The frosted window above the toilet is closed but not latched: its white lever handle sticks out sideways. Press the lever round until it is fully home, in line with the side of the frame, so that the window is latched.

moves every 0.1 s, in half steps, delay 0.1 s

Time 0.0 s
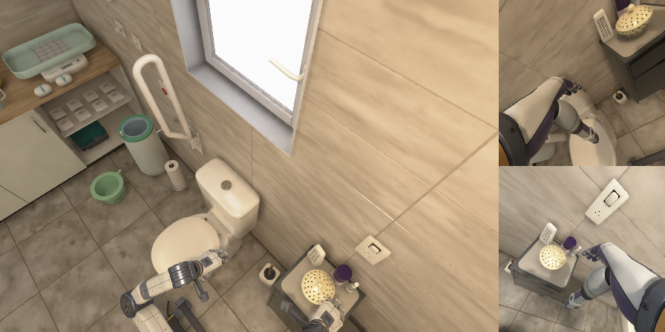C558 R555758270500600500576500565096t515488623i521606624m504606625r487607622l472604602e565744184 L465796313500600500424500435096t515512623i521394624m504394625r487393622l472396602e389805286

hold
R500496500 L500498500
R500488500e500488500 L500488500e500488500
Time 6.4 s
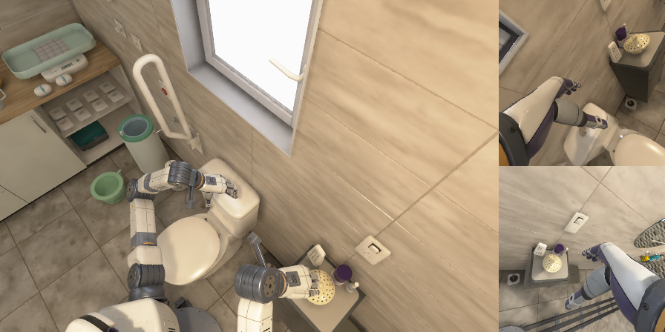C558 R528709287500600500598500521096t515488623i521606624m504606625r487607622l472604602e497696206 L471747368500600500402500480081t565474619i523378616m504377622r487384618l470394602e391757381

Lt485440464l491484485
Lt480470482i501495495m501492492r498491492l495492492
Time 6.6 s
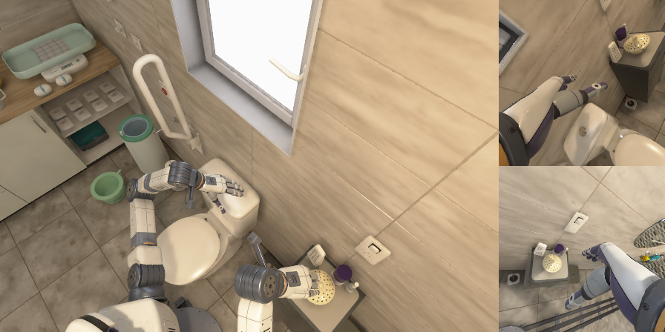C558 R529709287500600500598500521096t515488623i521606624m504606625r487607622l472604602e497696206 L471747368500600500402500480043t575416586i526363604m504352607r484362604l465385595e391757381

Lt489491495i499500500m500499499l498498497
Lt496506505i493523517m499522516r500511509l499501501
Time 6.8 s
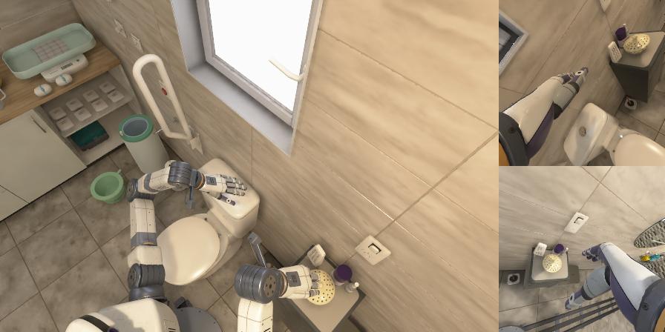C558 R528709287500600500598500521096t515488623i521606624m504606625r487607622l472604602e497696206 L471747368500600500402500480030t561400576i526361603m504347603r483357600l462381590e391757381

Lt493521512i490557526m499576519r502551521l502523513
Lt483535511i494578518m502601483r505590499l510562506
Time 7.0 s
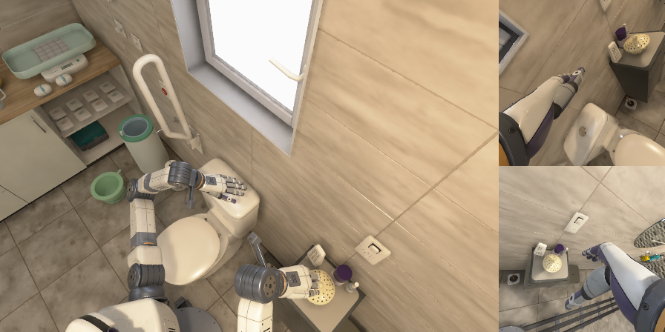C558 R528709287500600500598500521096t515488623i521606624m504606625r487607622l472604602e497696206 L471747368500600500402500480019t557403580i521376615m503363615r483365607l461383592e391757381

Lt471543501i498561505m503577454r506584459l515575477
Lt473535494m503531455r505547447l511550456
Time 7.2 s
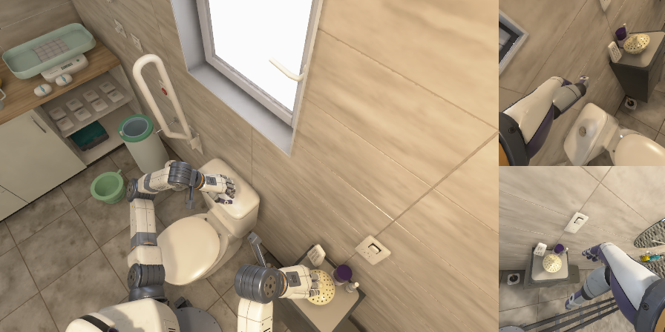C558 R528709287500600500598500521096t515488623i521606624m504606625r487607622l472604602e497696206 L471747368500600500402500480000t546425589i516429629m504443608r486434613l469429604e391757381

Lr502511466
Li500503499m500501494l503501485
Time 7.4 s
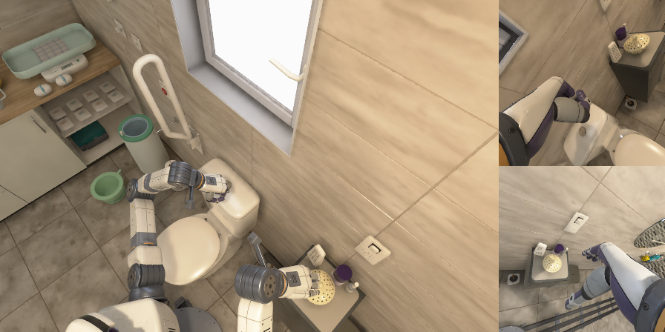C558 R528709287500600500598500521096t515488623i521606624m504606625r487607622l472604602e497696206 L471747368500600500402500480000t528449585i516446626m506456577r490460572l476462568e391757381

Lt497502498i500503499l501500496
L503486505502498496500t497502498r500500499
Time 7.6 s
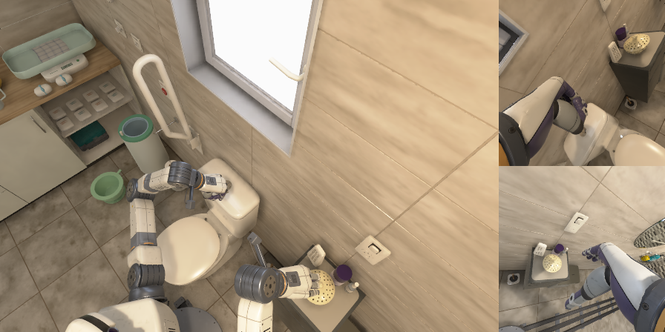C558 R528709287500600500598500521096t515488623i521606624m504606625r487607622l472604602e497696206 L471747368500600500402500480000t524454582i517448626m506456575r490460567l477462561e391757381

L508466512507496488500i501503499
L513440520510494479500
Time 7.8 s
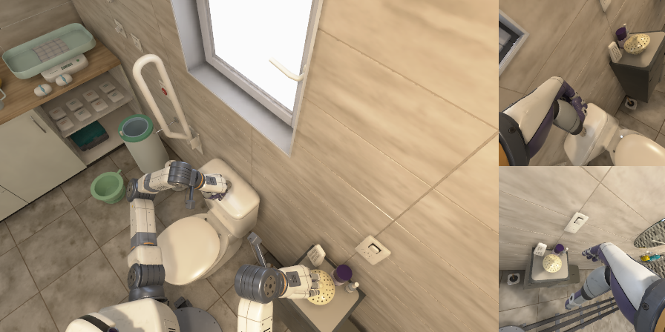C558 R528709287500600500598500521096t515488623i521606624m504606625r487607622l472604602e497696206 L471745369502600501402502479000t522455581i517449625m506456574r490460566l478461560e392756381

L519418528515492471500
L523406531517490467500i500502500
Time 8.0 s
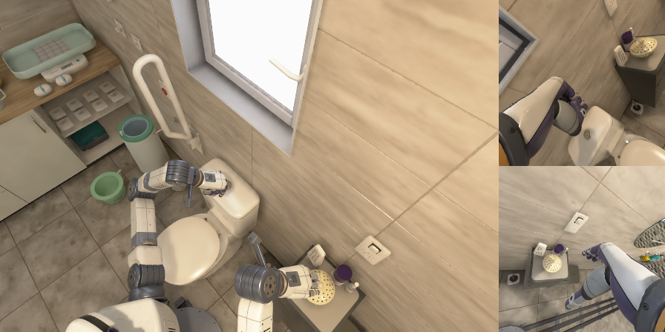C558 R528709287500600500598500521096t515488623i521606624m504606625r487607622l472604602e497696206 L473738371510599505403511477000t521455581i517451625m506457574r490460566l478461560e394754382

L524404532517490465500i500501500
L524402532517490465500
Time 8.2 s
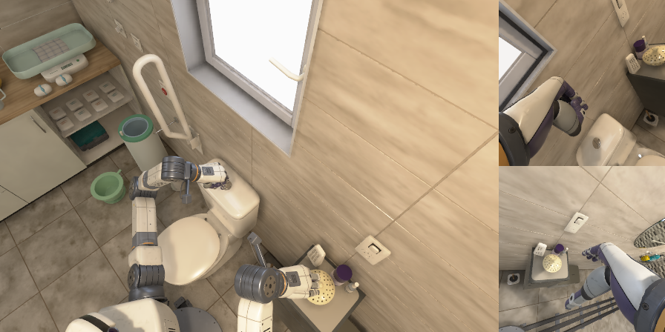C558 R528709287500600500598500521096t515488623i521606624m504606625r487607622l472604602e497696206 L476728375521597512406524474000t521455581i517452625m506457574r490460566l478461560e396751382

L523402535517490465500
L523404535519490466500
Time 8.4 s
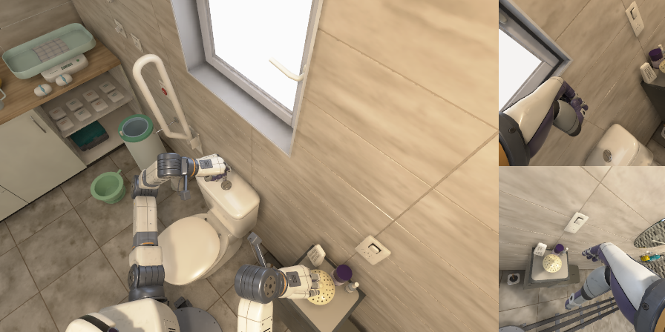C558 R528709287500600500598500521096t515488623i521606624m504606625r487607622l472604602e497696206 L479718379533593518411537473000t521455581i518452624m506457574r490460566l478461560e398749382

L525406534519490466500
L524406532517488465500
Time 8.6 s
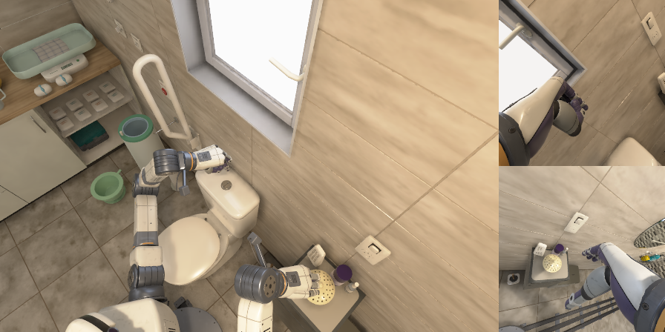C558 R528709287500600500598500521096t515488623i521606624m504606625r487607622l472604602e497696206 L481708383542587526417548473000t521455581i518452624m506457574r490460566l478461560e400746383

L524406532519488464500
L526406533519490464500
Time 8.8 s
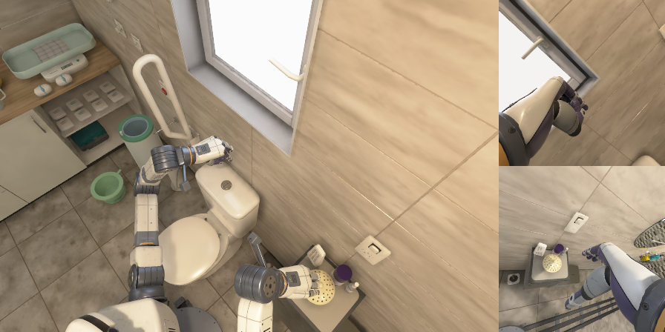C558 R528709287500600500598500521096t515488623i521606624m504606625r487607622l472604602e497696206 L484698386551580532425560473000t521455581i518452625m506457574r490460566l478461560e401743383

L528406535519490464500
L526408533517490465500e524484501
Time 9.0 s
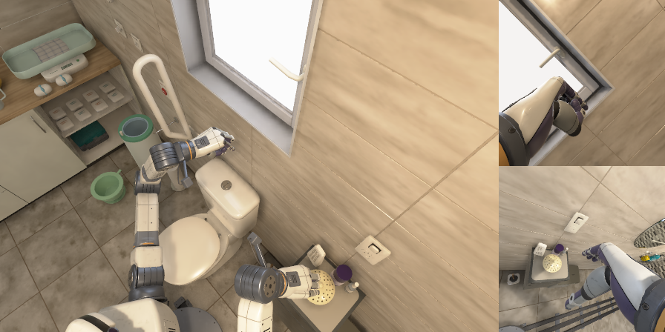C558 R528709287500600500598500521096t515488623i521606624m504606625r487607622l472604602e497696206 L487688390559570539434570475000t521455581i518452625m506457574r490460566l478461560e403741382

L525410534517490465500e526482500
L528412535517490465500
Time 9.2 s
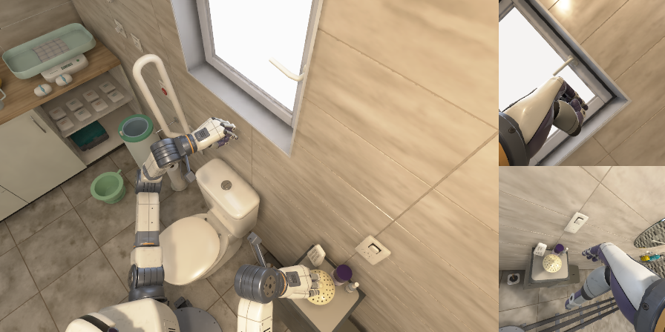C558 R528709287500600500598500521096t515488623i521606624m504606625r487607622l472604602e497696206 L490678393566560545443579477000t521455581i518452625m506457574r490460566l478461560e406739382

L528408535517488465500
L528408535517488465500
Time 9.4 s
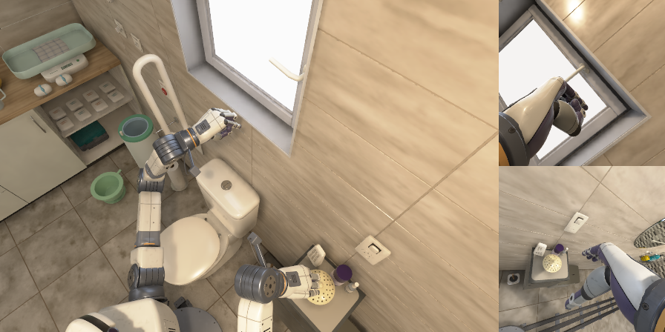C558 R529709287500600500598500521096t515488623i521606624m504606625r487607622l472604602e497696206 L493668397571549551454587480000t521455581i518452625m506457574r490460566l478461560e408736382

L529408533519490464500
L529408533519490464500
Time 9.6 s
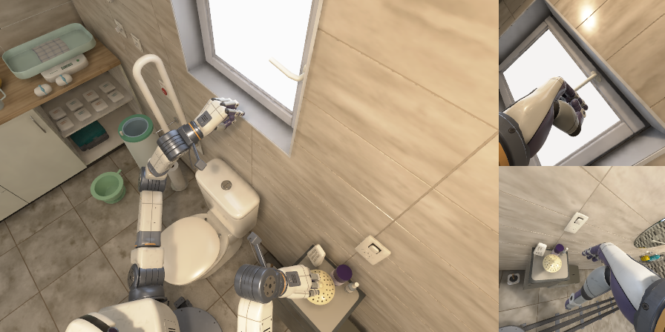C558 R528709287500600500598500521096t515488623i521606624m504606625r487607622l472604602e497696206 L495658401574537557466593484000t521455581i518452625m506457574r490460566l478461560e411733382

L530408535519488464500
L529418533517490467500e542474491
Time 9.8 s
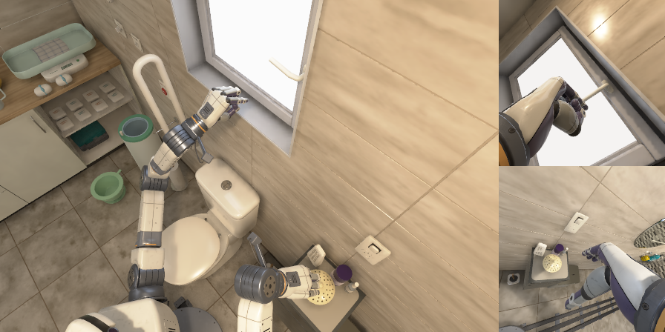C558 R528709287500600500598500521096t515488623i521606624m504606625r487607622l472604602e497696206 L498648405575524561478597489000t521455581i518452625m506457574r490460566l478461560e414729381

L526428528515492471500e544478490
L520444523512494478500e538482492
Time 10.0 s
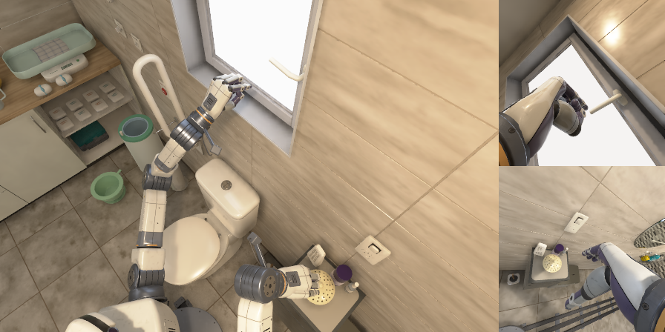C558 R528709287500600500598500521096t515488623i521606624m504606625r487607622l472604602e496696206 L501639408575512565489599494000t521455581i518452625m506457574r490460566l478461560e419727380

L514458517509494485500
L509476511505496489500
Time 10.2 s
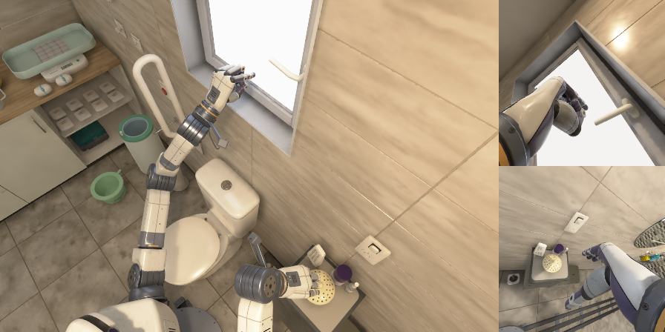C558 R529709287500600500598500521096t515488623i521606624m504606625r487607622l472604602e497696206 L503633410575505566496600498000t521455581i518452625m506457574r490460566l478461560e422725379

L503488505503498493500
L502494503
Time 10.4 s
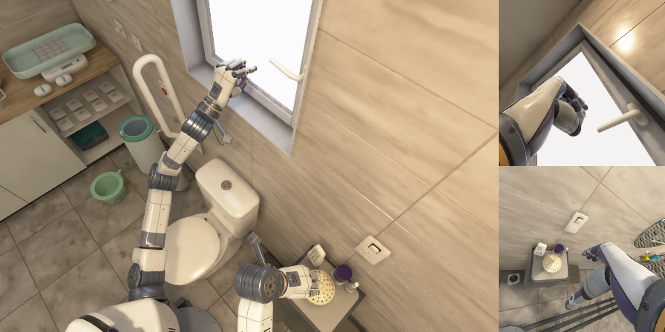C558 R528709287500600500598500521096t515488623i521606624m504606625r487607622l472604602e497696206 L503631411574501567499600499000t521455581i518452625m506457574r490460566l478461560e423725379

hold
hold
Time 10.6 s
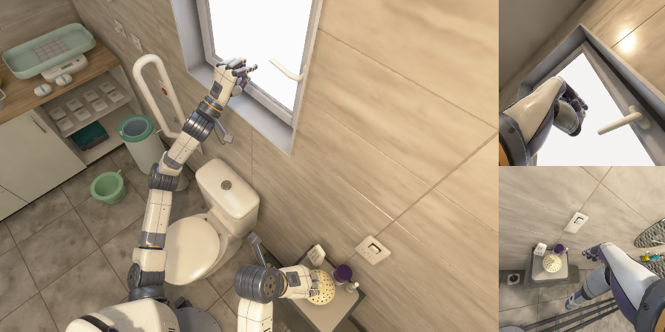C558 R528709287500600500598500521096t515488623i521606624m504606625r487607622l472604602e497696206 L504630411574501567499600500000t521455581i518452625m506457574r490460566l478461560e423724378

hold
L515504516
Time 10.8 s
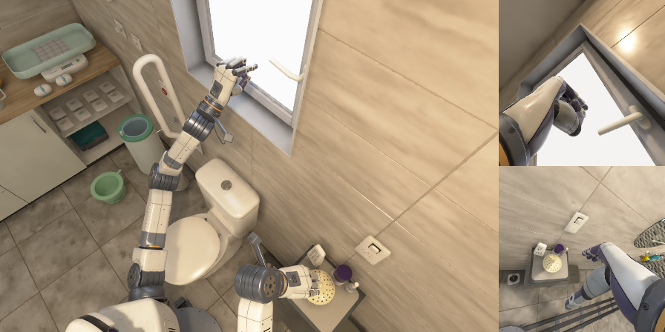C558 R528709287500600500598500521096t515488623i521606624m504606625r487607622l472604602e497696206 L504630411574501567499600500000t521455581i518452625m506457574r490460566l478461560e423724378

L535504535
L550506551
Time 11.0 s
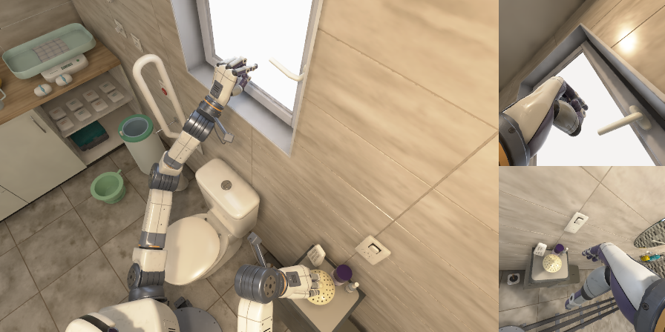C558 R528709287500600500598500521096t515488623i521606624m504606625r487607622l472604602e497696206 L505631413574501567499600500000t521455581i518452625m506457574r490460566l478461560e425724378

L555504555
L553508551
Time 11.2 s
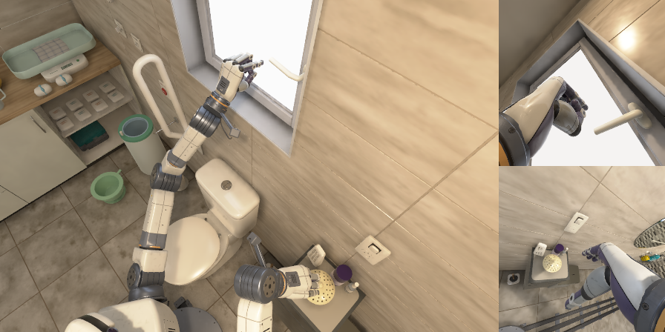C558 R528709287500600500598500521096t515488623i521606624m504606625r487607622l472604602e497696206 L511631419574501567499600500000t521455581i518452625m506457574r490460566l478461560e428722377

L546510544
L536514536
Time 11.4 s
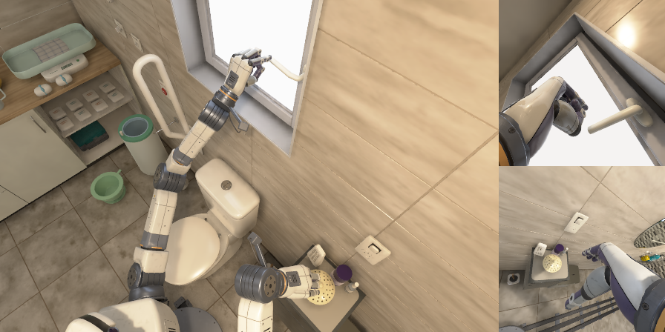C558 R529710287500600500598500521096t515488623i521606624m504606625r487607622l472604602e497696206 L516632424574501567499600500000t521455581i518452625m506457574r490460566l478461560e432720375

L528516527
L518524520
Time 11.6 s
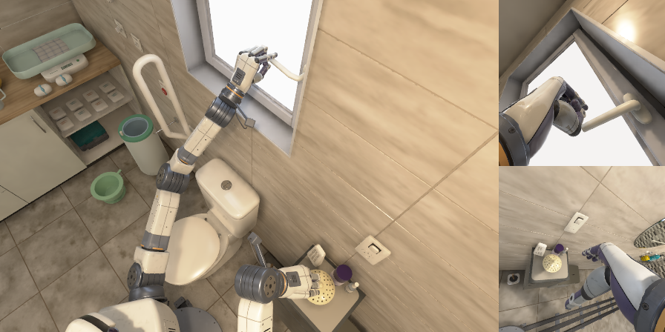C558 R528709287500600500598500521096t515488623i521606624m504606625r487607622l472604602e497696206 L520633427574501567499600500000t521455581i518452625m506457574r490460566l478461560e434720374

L509528511
L502534506
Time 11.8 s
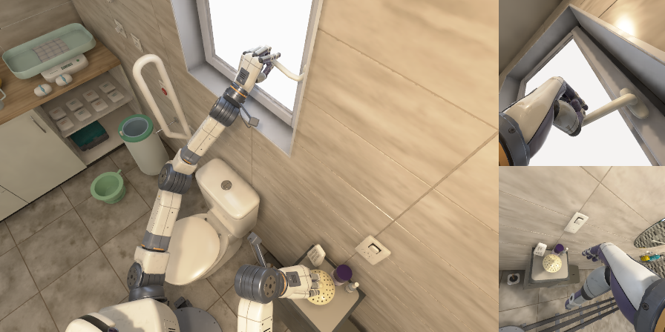C558 R529709287500600500598500521096t515488623i521606624m504606625r487607622l472604602e497696206 L521636429574501567499600500000t521455581i518452625m506457574r490460566l478461560e434722375

L498538504
L498546501e478534517
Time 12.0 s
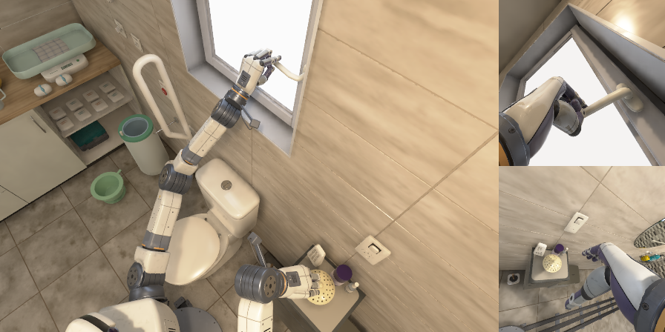C558 R528709287500600500598500521096t515488623i521606624m504606625r487607622l472604602e497696206 L521639429574500567500600500000t521455581i517450625m506457574r490460566l478461560e433725377

L503554501i500503499e475534516
L509556496500500500500i500504499e474532515
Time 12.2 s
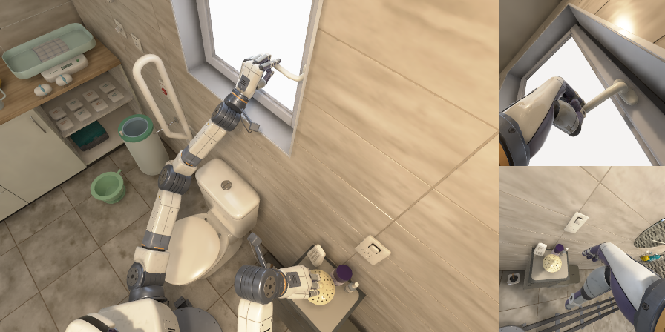C558 R528709287500600500598500521096t515488623i521606624m504606625r487607622l472604602e497696206 L521644429574500567500600500000t521455581i517448626m506457574r490460566l478461560e431728378

L513556491i500505498e477528513
L518554483i501506498e481524510
